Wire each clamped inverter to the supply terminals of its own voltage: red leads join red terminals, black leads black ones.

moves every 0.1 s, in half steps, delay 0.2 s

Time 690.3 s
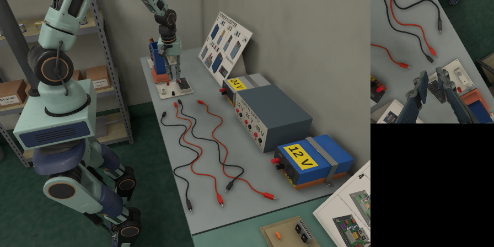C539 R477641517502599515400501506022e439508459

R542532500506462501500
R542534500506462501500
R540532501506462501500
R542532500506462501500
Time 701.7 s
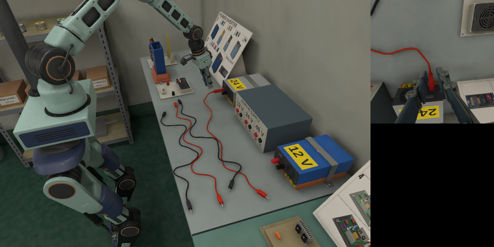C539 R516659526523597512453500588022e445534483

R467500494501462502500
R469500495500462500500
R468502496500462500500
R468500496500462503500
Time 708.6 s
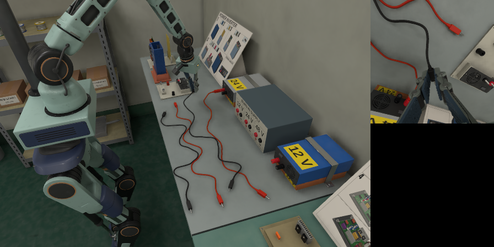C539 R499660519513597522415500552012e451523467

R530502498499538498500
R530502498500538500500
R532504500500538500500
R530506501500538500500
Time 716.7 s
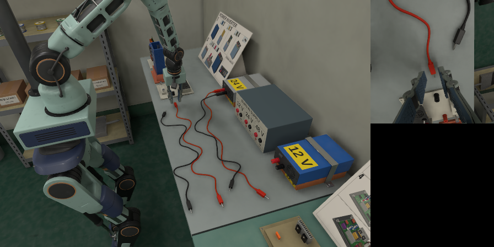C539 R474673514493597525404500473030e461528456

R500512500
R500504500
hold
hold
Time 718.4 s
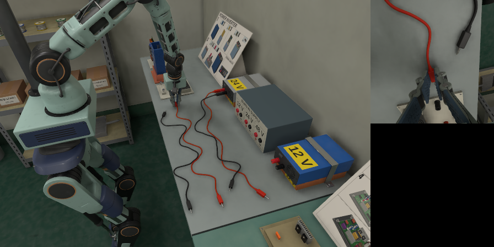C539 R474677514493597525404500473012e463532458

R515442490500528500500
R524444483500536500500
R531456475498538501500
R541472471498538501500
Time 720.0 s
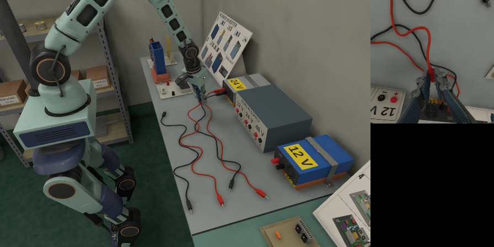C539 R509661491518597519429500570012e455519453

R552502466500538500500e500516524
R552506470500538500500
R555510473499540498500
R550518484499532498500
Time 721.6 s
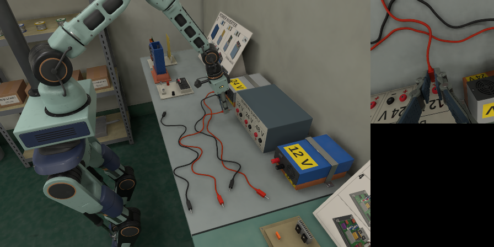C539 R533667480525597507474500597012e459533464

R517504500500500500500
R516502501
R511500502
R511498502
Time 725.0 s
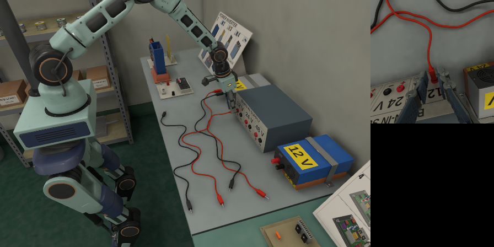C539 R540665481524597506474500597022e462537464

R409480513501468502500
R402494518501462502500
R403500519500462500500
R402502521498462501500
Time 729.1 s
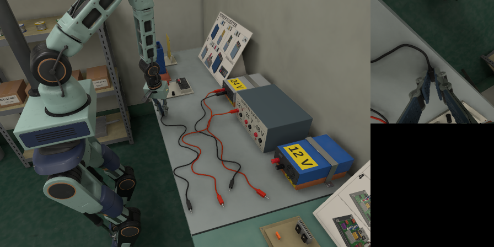C539 R460676495507597525404500526012e455522458

R551436481500530500500
R576460473500536500500
R592484467500538500500
R598496465500538500500
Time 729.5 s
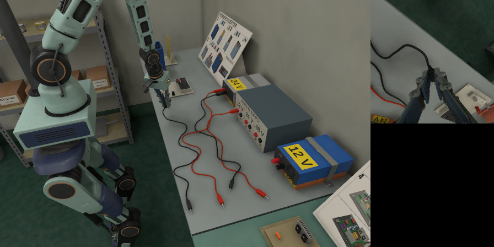C539 R466662492511597524409500541012e447511452

R597502463500540500500
R595504465499538498500
R597502463499538498500
R598500465499540498500
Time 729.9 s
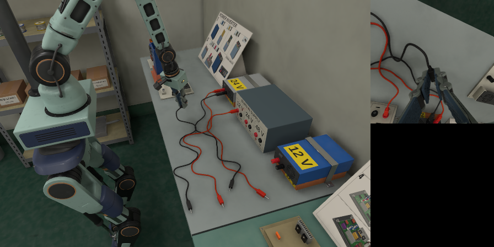C539 R487661485516597520425499566012e450512449

R596502466499540498500e515524524
R598502465499538498500e515528528
R595504467500536497500e519534526
R595510472500534497500
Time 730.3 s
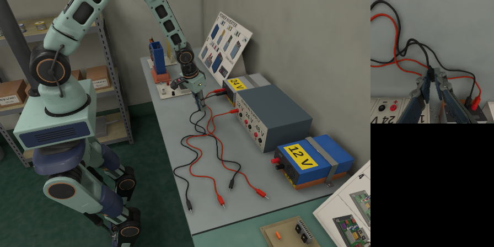C539 R509661477521597513447500585012e454517452

R582520481499526498500
R563528495499518498500
R540524501499510498500
R516510501
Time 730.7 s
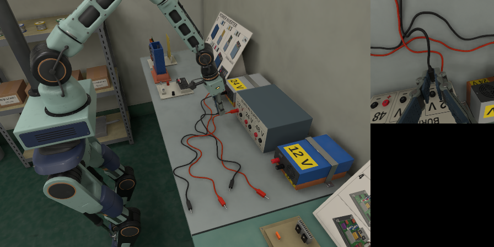C539 R528663472524597508470500595012e459526457

hold
R498500501502500499500
R498500501
hold
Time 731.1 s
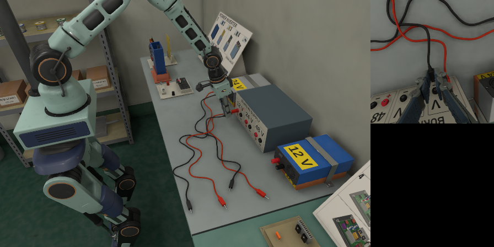C539 R534666472525597506474500597012e461531459

R503502498
R513506498
R522512497498500501500
R527512496
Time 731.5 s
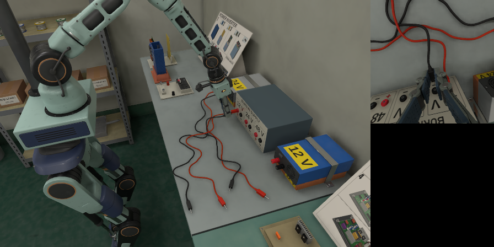C539 R534667472525597507474500597012e461531459

R524508500
R518504502
R514500502
R511500502
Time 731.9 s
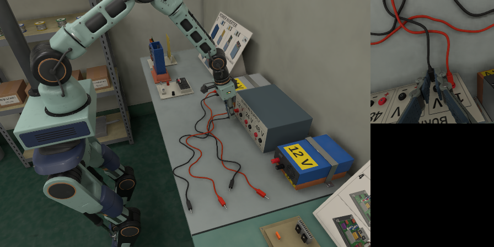C539 R539669471524597506474500597012e464536459

R510500503
hold
hold
hold
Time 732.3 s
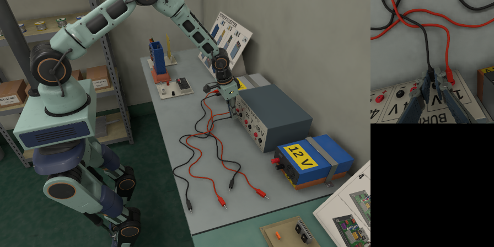C539 R541669472524597506474500597012e465537459

R513500501500502497500
R521502505
R526502506502500496500
R526502506501500494500
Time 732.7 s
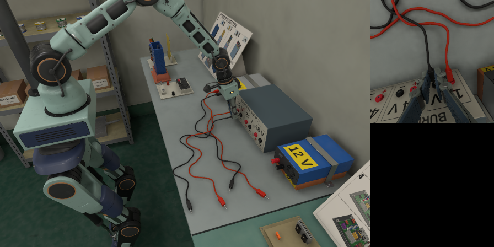C539 R542669472525597506474500597012e465538459

R533502506
R532502507501500494500
R535504507502500489500
R533504506502500486500
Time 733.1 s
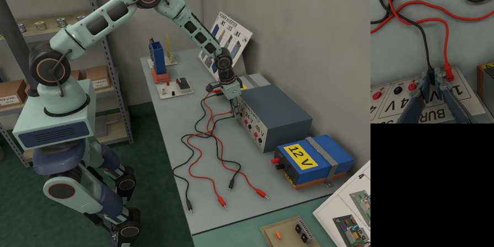C539 R544669473525597506474500597012e466540460

R525504504503500490500
R516502501500500497500
R506500501498500501500
R498500497500500503500
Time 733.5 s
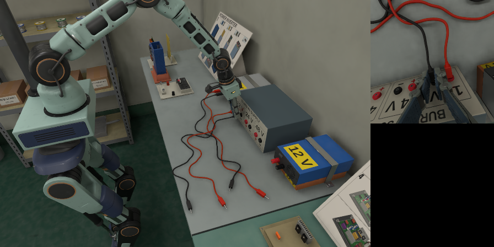C539 R544669473526596507474500597012e466539459

R496500498
hold
R496500498498502501500
hold
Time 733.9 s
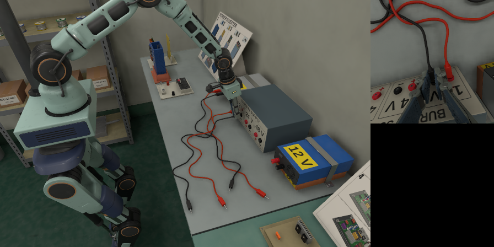C539 R544669473525597507474499597012e466539459

hold
R496500498498500501510
R498500497
R499500498
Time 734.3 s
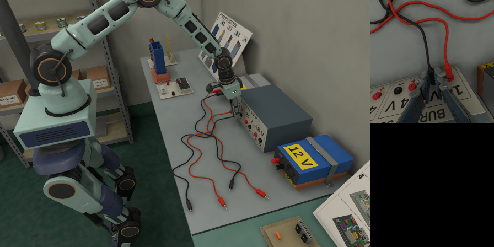C539 R544669473525597507475500597012e466539459

hold
R498494501
R496486498
R491474494
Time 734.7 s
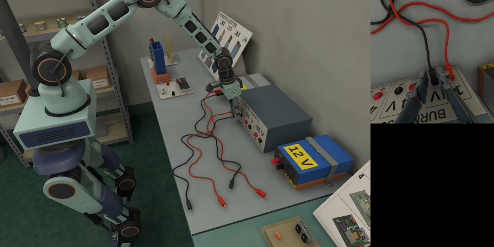C539 R544669473524597506475500597022e465539460

R485464489500504500500
R483462473500514500500
R483468458500522500500
R485482452501530502500
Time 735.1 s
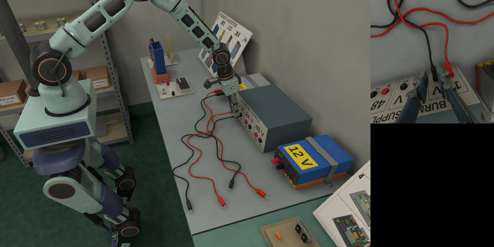C539 R542662471525597505477500597022e463534459

R488494452501536502500
R492500454500538500500
R492500454500540500500
R491500453498538501500
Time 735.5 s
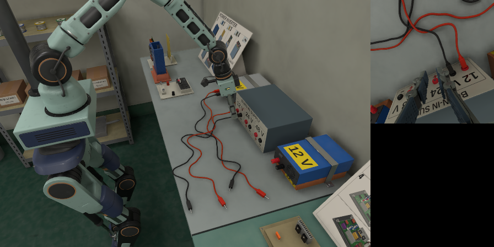C539 R539659460525597500501499600022e460529459

R492500454498538501500
R493502451499538498500
R493500451499538498500
R493500451498538501500
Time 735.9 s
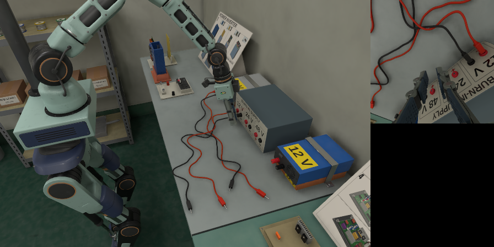C539 R537659450524597493530500595022e459529462

R494500453498538501500
R494500453500540500500
R494500453500540500500
R494500453500538500500e503520515
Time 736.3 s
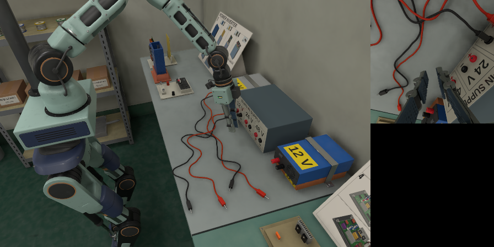C539 R536659439521597486556500583022e459531464

R493502451500538500500e505522514
R492500454497538500500e507518507
R493500451497538500500e510518503
R493500451500538500500e512520499
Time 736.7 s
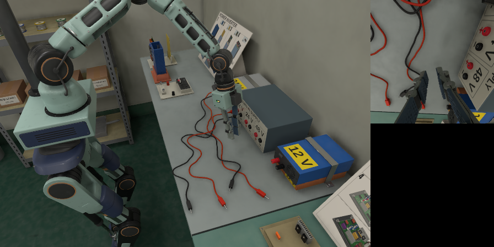C539 R534659429516597481578500562022e460535466

R494500453500538500500
R495500452500538500500
R493500451500538500500
R493500449500538500500
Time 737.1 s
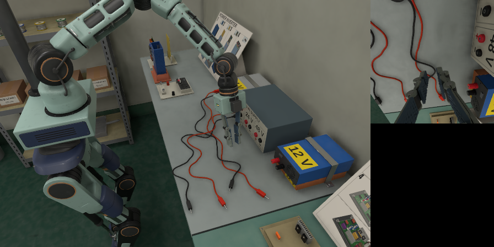C539 R533659418510597476593500537022e462539466

R493500451498538501500
R494502453498538501500
R494502450499538498500
R493506451500538500500
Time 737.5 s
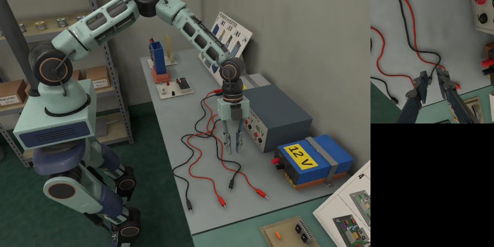C539 R531659408502597474600501509022e466544463

R493508451500538500500
R493512451500538500500
R492514454500534500500
R492514454500526500500
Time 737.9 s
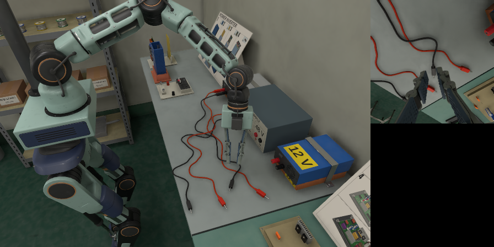C539 R530661397494597475598500479022e470549458

R492514461499516498500
R497510478499508498500
hold
R500500500
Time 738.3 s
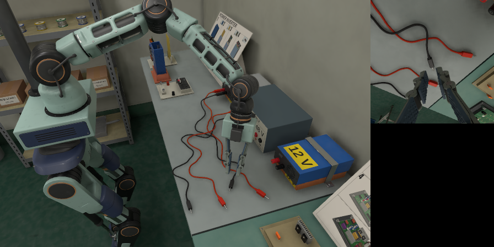C539 R528664388490597476593500462022e474554452

hold
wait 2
R500520503500498500508
R500542503
R498556501e510540497
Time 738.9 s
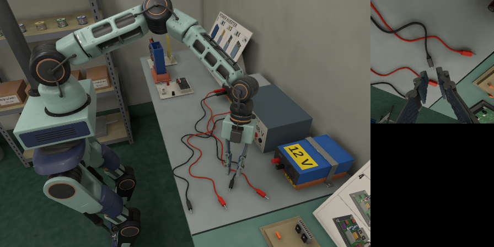C539 R528664387490597476593500462022e475554452

R500556500500498500500
R498544501
R498530501
R500512500
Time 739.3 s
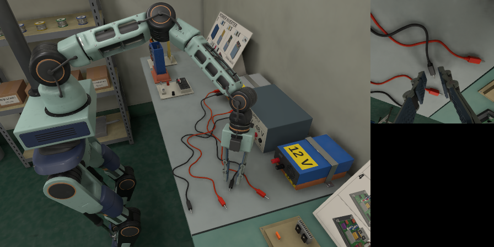C539 R528674388490597476593500463030e476561451

R500504500
hold
hold
R500502500500500500490
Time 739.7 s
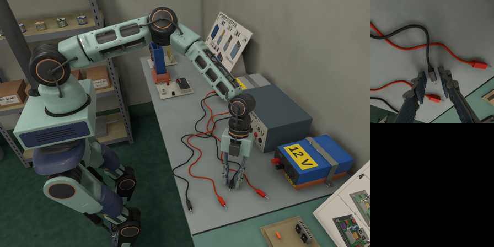C539 R528678388491597476593500464030e477563451

R500502500500500500490
R500502500500500500490
R500500500500500500479
hold
hold
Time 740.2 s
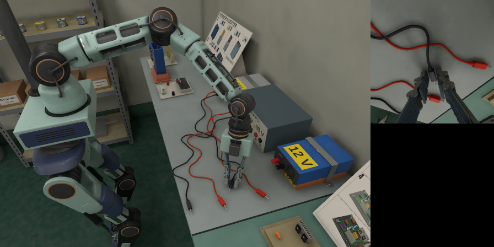C539 R528679388491597476593500464020e477564451

hold
hold
R500496500
R501488502
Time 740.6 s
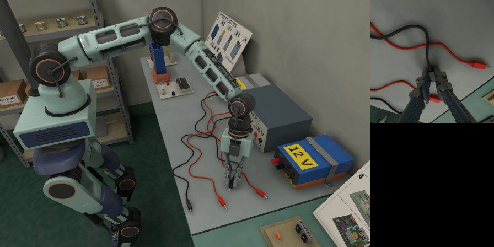C539 R528679388491597476593500464012e477563451

R501476504500496500500
R500464507500490500500
R501452512500480500500
R502444516501470502500
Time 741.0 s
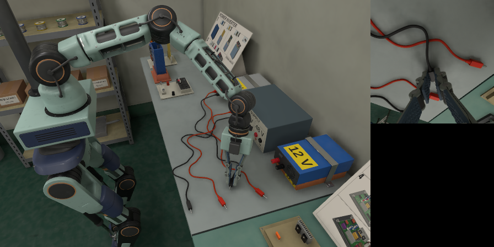C539 R528676388491597476594500465012e476561451

R502446523500464503500
R502460528498462501500
R503474535500462500500
R502484538500462500500e479468519
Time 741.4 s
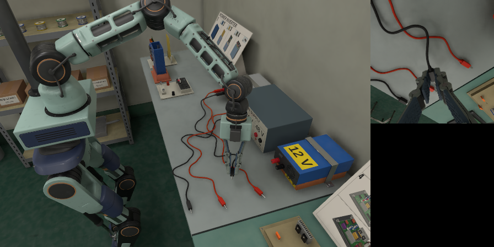C539 R528665392496597475599500485012e472550455

R505492541500462500500e479472519
R504496544501462502500e483476514
R506498543501462502500
R505502541500462500500
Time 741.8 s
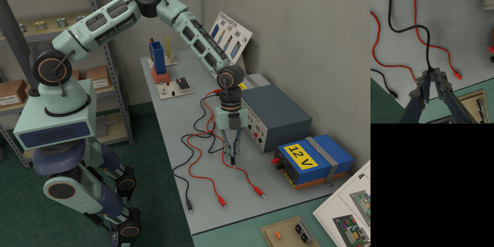C539 R529661400504596474599500515012e467542459

R506502543500462500500
R505500541500462500500
R505500541502462499500
R503502542502462499500
